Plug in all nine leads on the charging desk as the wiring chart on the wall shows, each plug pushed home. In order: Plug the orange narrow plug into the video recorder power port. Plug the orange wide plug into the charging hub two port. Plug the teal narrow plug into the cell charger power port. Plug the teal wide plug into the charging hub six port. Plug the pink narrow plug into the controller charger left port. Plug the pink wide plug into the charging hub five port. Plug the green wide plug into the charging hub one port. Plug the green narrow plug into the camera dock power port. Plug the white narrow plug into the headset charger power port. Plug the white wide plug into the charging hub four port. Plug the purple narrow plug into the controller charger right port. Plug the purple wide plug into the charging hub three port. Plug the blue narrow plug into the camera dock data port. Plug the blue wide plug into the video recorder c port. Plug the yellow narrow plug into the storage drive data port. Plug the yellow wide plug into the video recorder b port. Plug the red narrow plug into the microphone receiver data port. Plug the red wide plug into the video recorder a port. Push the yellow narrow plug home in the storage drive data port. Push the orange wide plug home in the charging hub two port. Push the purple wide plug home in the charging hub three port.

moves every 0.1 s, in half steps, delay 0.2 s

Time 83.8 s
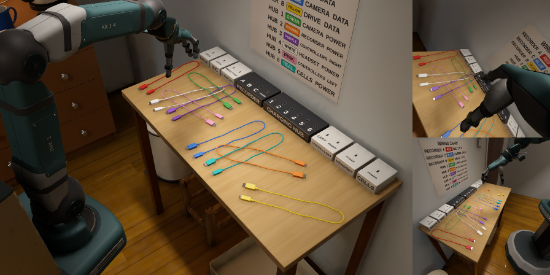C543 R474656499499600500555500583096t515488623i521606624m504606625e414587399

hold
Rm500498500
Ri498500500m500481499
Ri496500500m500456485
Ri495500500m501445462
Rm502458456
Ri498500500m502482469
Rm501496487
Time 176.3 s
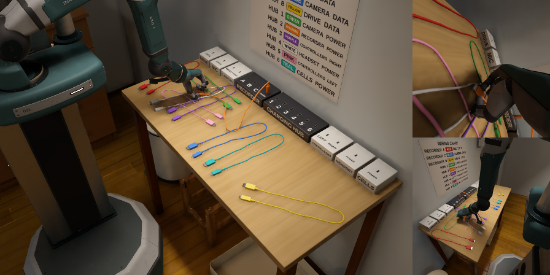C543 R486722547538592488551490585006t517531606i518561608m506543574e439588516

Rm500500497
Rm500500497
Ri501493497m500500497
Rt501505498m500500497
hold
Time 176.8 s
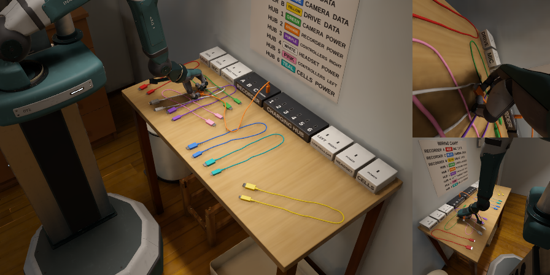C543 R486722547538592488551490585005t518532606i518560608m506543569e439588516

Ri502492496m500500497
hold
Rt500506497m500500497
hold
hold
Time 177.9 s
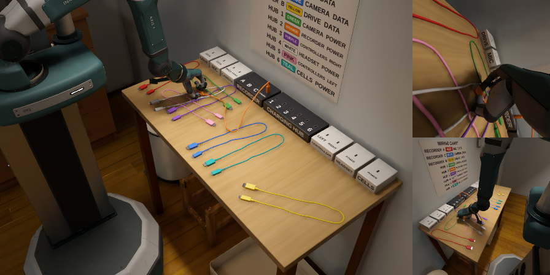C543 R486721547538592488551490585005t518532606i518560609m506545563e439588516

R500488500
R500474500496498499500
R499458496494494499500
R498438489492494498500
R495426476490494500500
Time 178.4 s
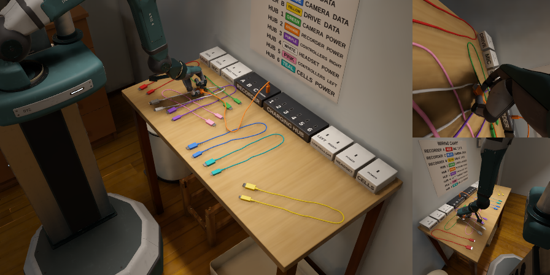C543 R486716547539591486549492587005t518532606i518560609m506545563e437583515

R492426451487496501500
R491440439487500501500
R495468458
hold
R501502496498500500500
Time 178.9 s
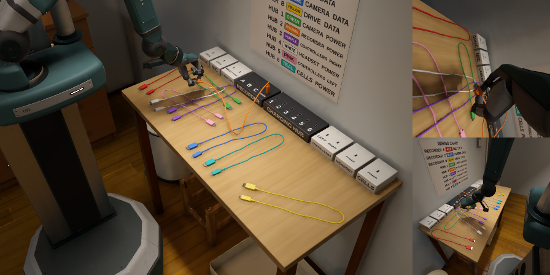C543 R484700536539590479547499588005t518532606i518560609m506545563e431567507

hold
R500500498
hold
B497500500
B486500500
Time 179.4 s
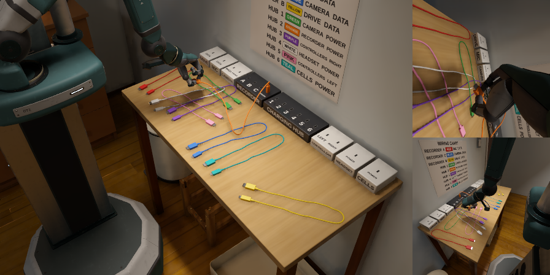C543 R484701536540589479547500588005t518532606i518560609m506545563e431567507

B471500500
B459500499
B457500499
B465500500
B481500500
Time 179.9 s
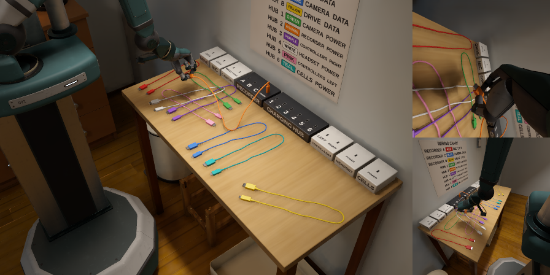C543 R475701549540589479547500588005t518532606i518560609m506545563e423567520

hold
hold
hold
hold
hold
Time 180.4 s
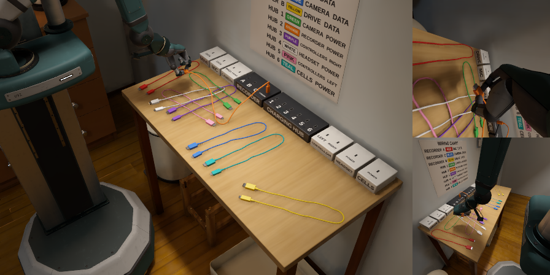C543 R473701552540589479547500588005t518532606i518560609m506545563e420567524

hold
hold
hold
R501514496
R502530490500502500500
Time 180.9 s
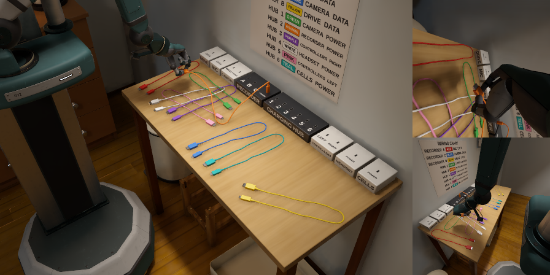C543 R473701552540589479547500588005t518532606i518560609m506545563e420567524

R502548490
R502560492
R501566494
R500560498
R498546500500500500500
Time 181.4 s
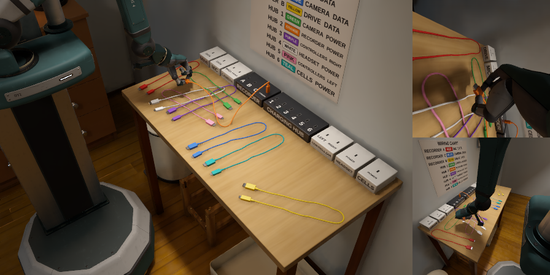C543 R473714550539589478548500587005t518532606i518560609m506545563e427578526

R498534500
R498524500
R500516500
hold
hold
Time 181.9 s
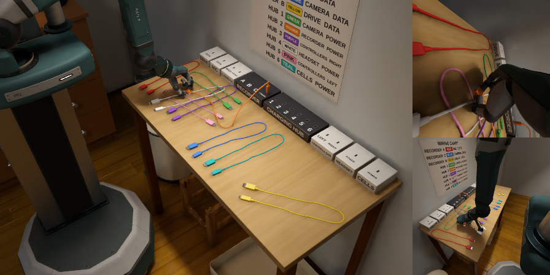C543 R473722550539589478548500587005t517533606i518560609m506545563e429586528

hold
hold
R500508500502502500500t502508497i502489495
R500510500506512510500t502507497i502490495
R500510498510522519500
R500510498514528521500i502491495
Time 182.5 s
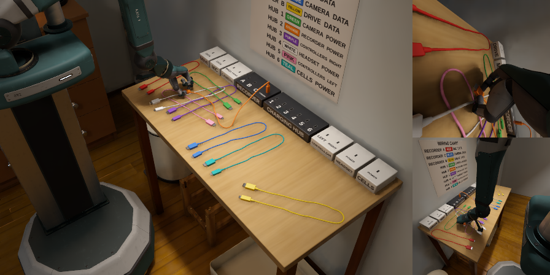C543 R473722550536591479552500586005t516533606i518560609m506545563e429586528

R500510498516530520500t502506498
R499510496517530518500
R499510496517530518500i501491496
R499510496517532518500
R499508496517532516500
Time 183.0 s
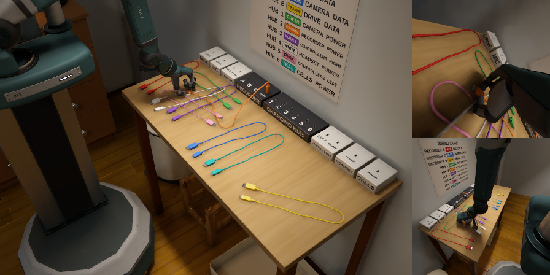C543 R473722551515598486572499569005t515533606i518560608m506545563e430584526

R499508494517532514500
R497508495518532512500t503505498
R497508495520532511500
R497508495520532511500
R497508495520532511500
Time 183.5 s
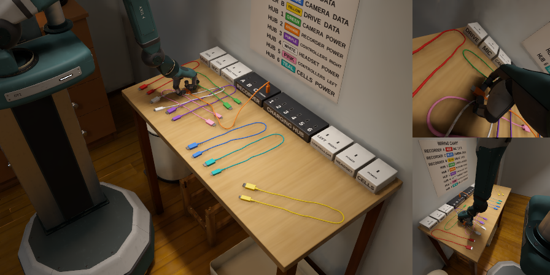C543 R472722551501600501589499546005t515533606i518561609m506545563e430584525

R497508495521532509500
R497508495523532507500
R497508497523532507500
R497508497523530505500
R497508497524530503500
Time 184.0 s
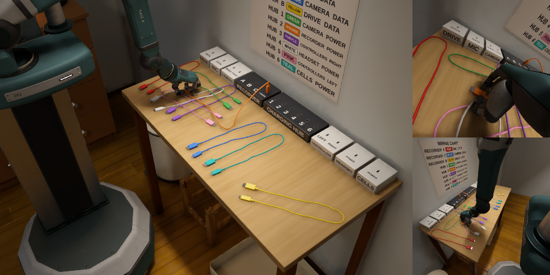C543 R472723551496598521598500519004t515533605i518561609m506545563e432586524

R496510499526528502500
R496510499527528500500
R496510499529528500500
R498510500529526498500
R498510500529524496500
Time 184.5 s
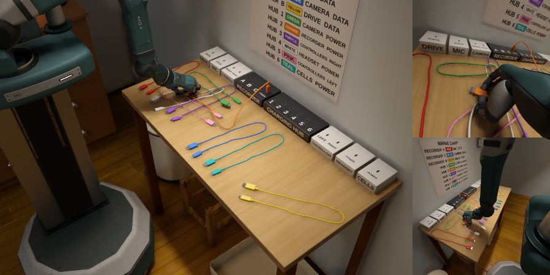C543 R472722552504590544600500493003t513535604i518561609m506545563e433589523

R498510500532524495500
R498510502532522493500
R500512502532520493500
R500512502533518491500
R502512500533516489500
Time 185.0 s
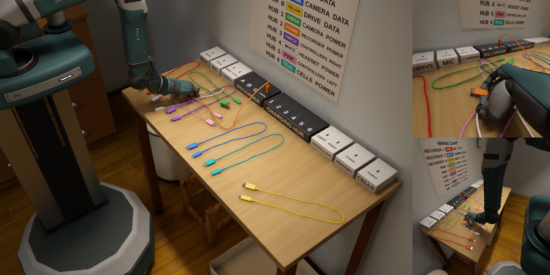C543 R472722552518574565596500473002t511537601i517563610m506545563e435597524

R502514500522512493500
hold
hold
hold
R504508493
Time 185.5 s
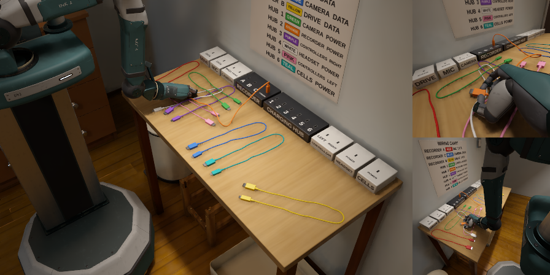C543 R472722554527562574594499467004t517534604i518561609m506545563e436604526

hold
Rt500507498i502490494
Rt500509497i502488494
R500504498
R500496498
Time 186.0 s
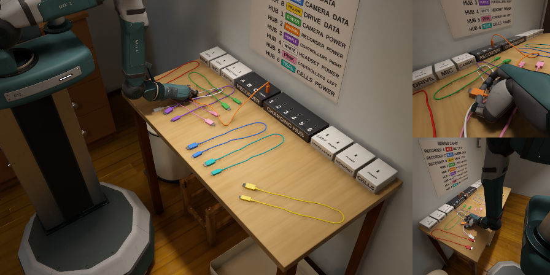C543 R472722553527562574594499466004t519533606i518560609m506545563e436604525

R500486500498500502500
R500470502492496498500t501510496i503488493
R502454498485492495500
R510442490475488492500
R521442478469488493500
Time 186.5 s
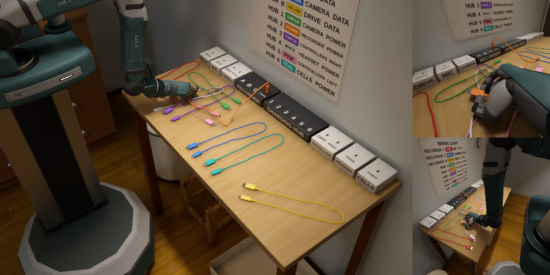C543 R473716552526566571595496469004t518533606i520560610m506545563e435597524

R537452461464490494500
R550464448464492494500
R563472438462492494500
R567478431462492494500
R567480429464492496500
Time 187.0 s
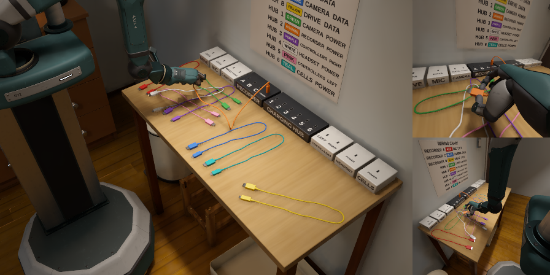C543 R484705541525583549597482481004t518533606i521560610m506545563e433581514

R569478427464492498500
R569478427464490498500
R569478427463490500500
R567480427465488500500
R568480431465486500500
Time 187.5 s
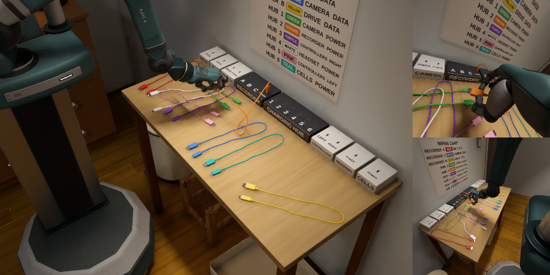C543 R502700522524595521597476497004t518533606i521560610m506545563e433575502

R570482442467484503500
R571484456469482503500
R574486471469478503500
R576488488471476502500
R578492501473474502500
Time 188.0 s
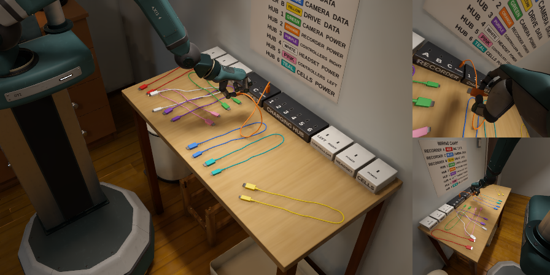C543 R521696508521598495596481520004t518533606i521560610m506545563e435576496

R578492509473474502500
R577492515473472502500
R578496517475472503500
R580500518475474501500
R576514517477474501500
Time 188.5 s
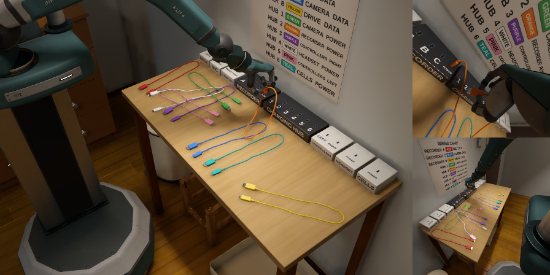C543 R542694509522594475588492547004t518533606i521559610m506545563e440588497

R564538518484480500500
R548554517490486500500
R526554512
R511540506
R503520503
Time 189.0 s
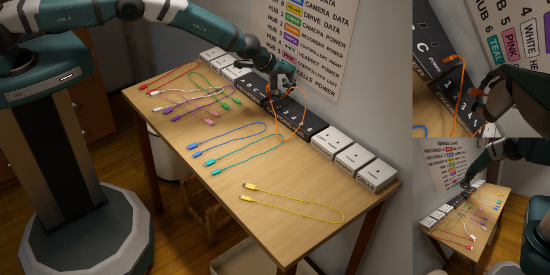C543 R557704513525591466580501561004t518533606i521559610m506545563e445614500

hold
R500500502500500498500
hold
hold
hold
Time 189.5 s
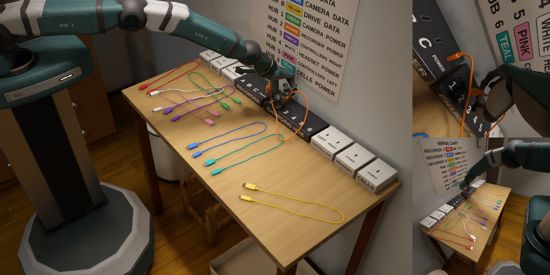C543 R557706513526591466580500561004t518533606i521559610m506545563e445617500

hold
R500498498
hold
hold
R500500500
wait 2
R501502496505506497500t501509496i500489494
R503504495511512494500t501508496i499490494
R504506493516516491500
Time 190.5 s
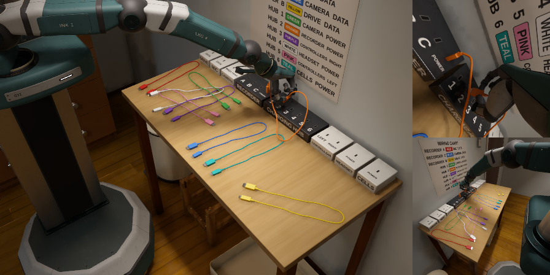C543 R558706513526591467580499560004t518533606i521559610m506545563e445617499

R502508492516516491500
R501508494511510494500t501507497i502490495
R500508498505504497500
R500508502t500507497
R495510503
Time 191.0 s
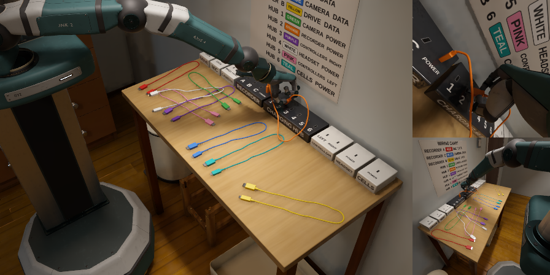C543 R558708512528593474586488550004t518533606i518560610m506545563e445617498

R495510503
R497504503
R495502505
R495502505
R492502507500498500500
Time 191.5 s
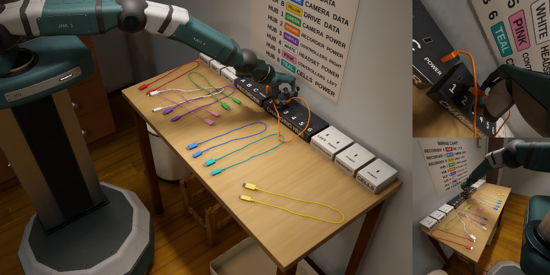C543 R558709513528593475586487550004t517533606i518560610m506545563e445617499

R492504510
R489506512500498502500
R489508512
R489512512498498502500
R490512510i502490494
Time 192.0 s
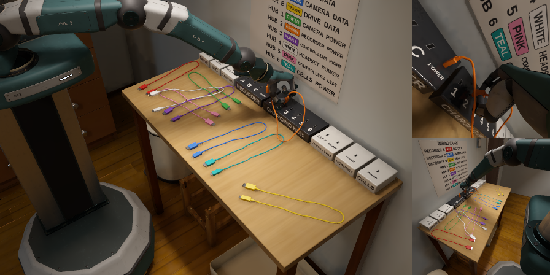C543 R557708515529593475585487550004t517533606i518560610m506545563e445614500

R490512508500498502500
hold
R497506503
hold
hold
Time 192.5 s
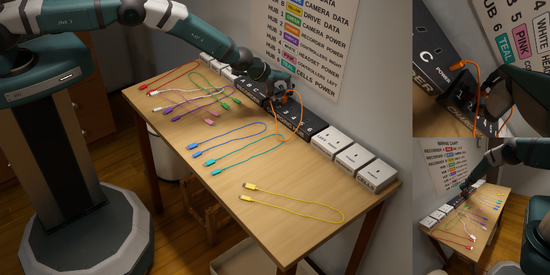C543 R555709516529593475585487551005t516533606i518560610m506545562e445614500

hold
R497506503t502508496i502489494
R497506505t503511495i503487493
R495508505i503486492
R495512503t502511495
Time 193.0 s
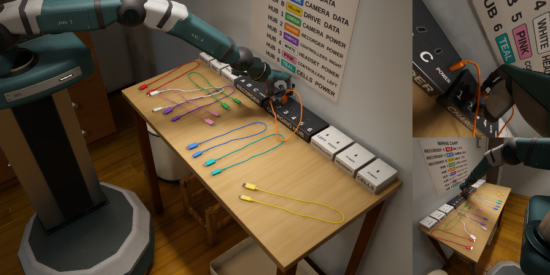C543 R555709517529593475585487551005t516533606i518560610m506545562e445614501

R496516501
R496518501
R496520501
R496522499
R496522499
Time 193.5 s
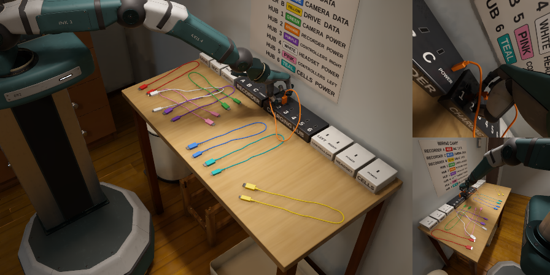C543 R555710517529592476585487551004t516533606i520560609m506545562e445615501

R496524499
R494524499
R495526497
hold
hold
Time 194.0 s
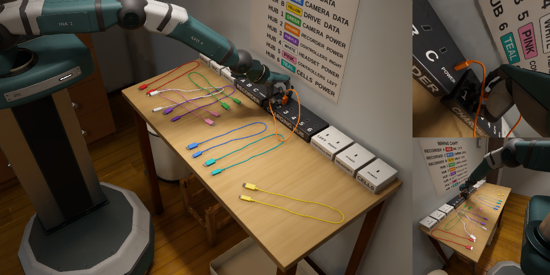C543 R555712517529592476585487552004t516533606i520560609m506545562e445617501

hold
hold
hold
R494520499
R496510499
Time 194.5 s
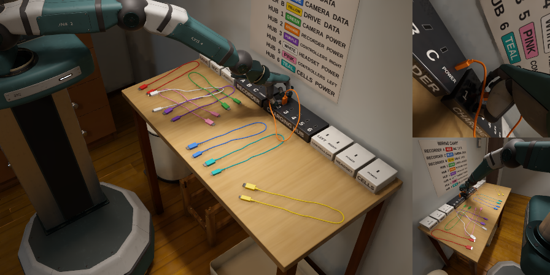C543 R555712517530592475585487552005t516533606i520560609m506545562e445617501

R500502500
R500500500
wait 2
Rt503510495i501488493m500500501
Rt502504498i500495495m500500504
Rt501498499i499502497m500500506
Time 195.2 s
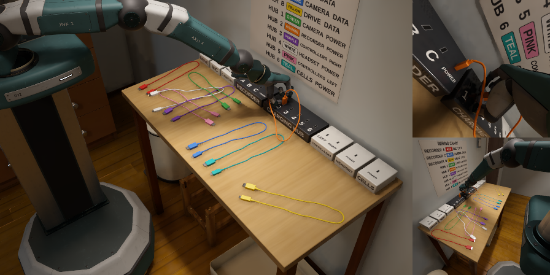C543 R555712517528593475585488552004t516533607i520559609m506545562e445616501

Rt501496500i499506498m500499507
Rt500495501i498507500m500499506
R500502500500500500500t500497501i498505501m500500505
Rt500499500i498501500m500500505
Rm499500506
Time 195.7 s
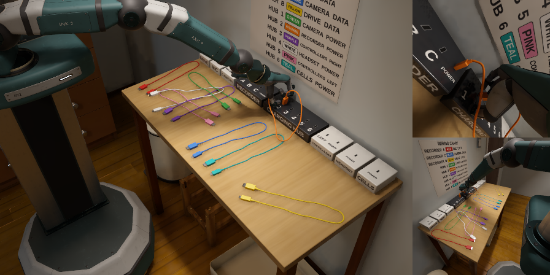C543 R555712517529593475585487552012t517528607i518566608m507544570e445616501

Ri500499500m499501507
Rm499501507
hold
hold
hold
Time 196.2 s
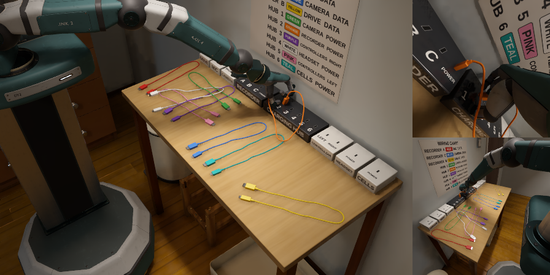C543 R555711517529592475585487552011t517528607i517566608m506543576e445616501

Rm500501503
Rm500500502
hold
Rm501501501
R503504495
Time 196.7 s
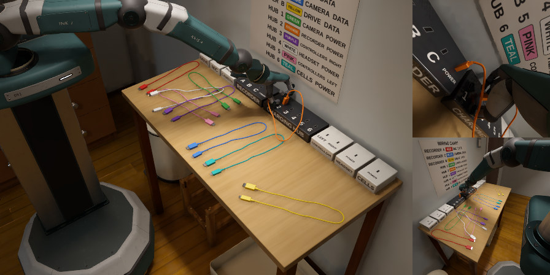C543 R555711518529592475584487552011t517528607i517566608m506543576e445616501

hold
R504500501
R507498497m500500499
R510498494500502500500
R512496492
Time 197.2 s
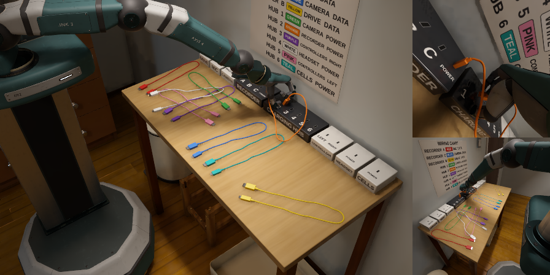C543 R556712516529592475585488551011t517528607i517565608m507544576e445617500

R512496492m499500500
R508498492500502500500
R506500493
hold
hold
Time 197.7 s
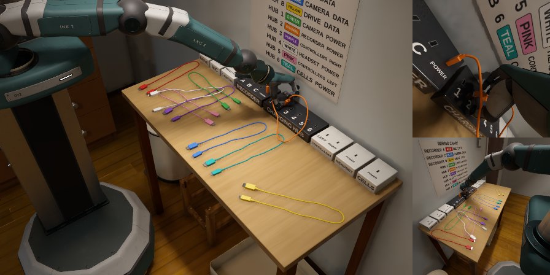C543 R558711515529592475585488551012t518528607i517565608m506544574e445620499

hold
hold
hold
Rt499501499m500499500
hold
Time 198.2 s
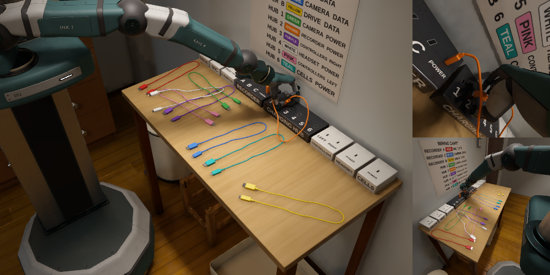C543 R558711514529592475585487551012t518528607i517565608m506544574e445620499

hold
hold
Rm500500501
hold
hold
